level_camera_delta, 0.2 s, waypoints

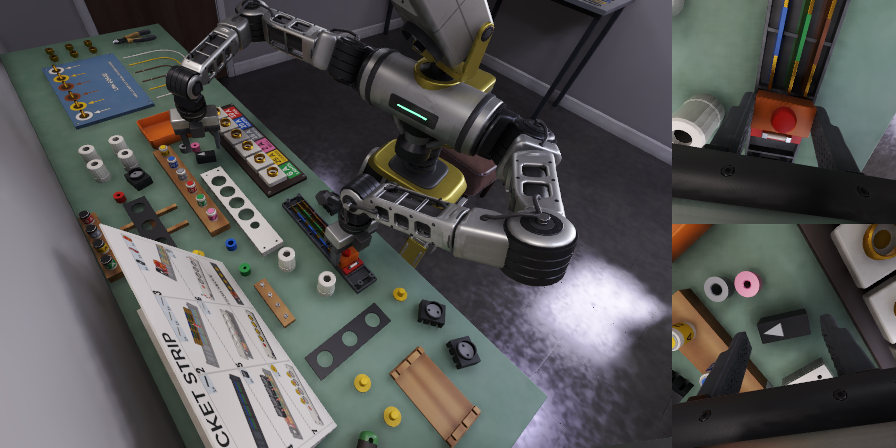R -316 640 751, -5 98 17, 95 0 31, 66. L 81 658 427, -2 100 2, 79 0 61, 51. Base. Camera 696, 7 79 61, 100 -9 0

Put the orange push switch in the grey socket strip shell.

R500500500 L500501499506500504494 B500500500
